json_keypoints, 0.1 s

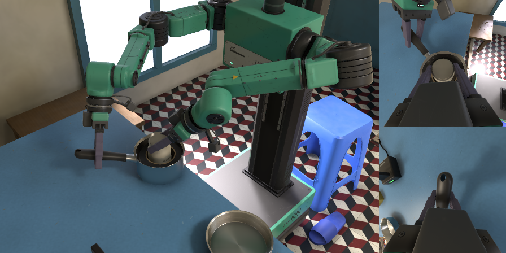R 675 -42 59, 37 31 -88, -36 -82 -44, 31. L 531 35 97, 25 -64 -73, -93 -37 1, 55. Camera 976 639 754, -53 -57 -63, -74 67 1
{"right": {"points": [630.7, -78.5, 164.5, 684.0, -20.9, 70.2, 665.7, -62.6, 48.0]}, "left": {"points": [501.0, 112.0, 184.7, 495.6, 21.5, 97.5, 565.7, 49.1, 97.1]}}

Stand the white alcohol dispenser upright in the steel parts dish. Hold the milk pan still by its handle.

{"right": {"points": [630.4, -78.8, 164.7, 678.1, -33.7, 63.8, 670.8, -50.4, 54.9]}, "left": {"points": [501.4, 113.1, 223.7, 497.5, 23.1, 136.6, 564.7, 49.6, 136.2]}}
